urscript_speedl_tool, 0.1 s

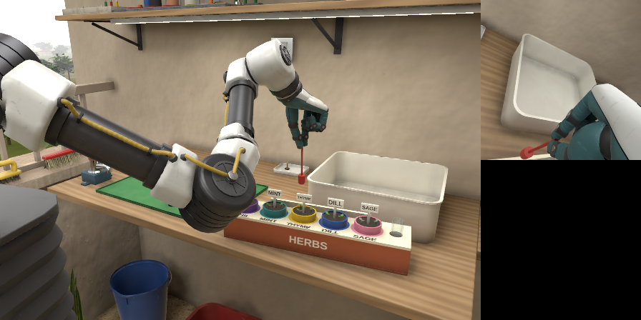R 144 240 859, 6 100 5, 80 -8 60, 0, tips 15 37 125, 16 52 126, 7 43 68, -10 41 61, -21 40 55. Base. Camera 479, 0 31 95, 100 1 0

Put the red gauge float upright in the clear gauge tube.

speedl(in_tool([-0.152, 0.070, -0.028, 0.00, -0.08, 0.56]), a=5)
rq_move(255)
set_thumb([0.000, 0.000, 0.000])
set_index([0.000, 0.000, 0.000])
set_middle([0.000, 0.000, 0.000])
set_ring([0.000, 0.000, 0.000])
set_little([0.000, 0.000, 0.000])
set_base([0.000, 0.000, 0.00])
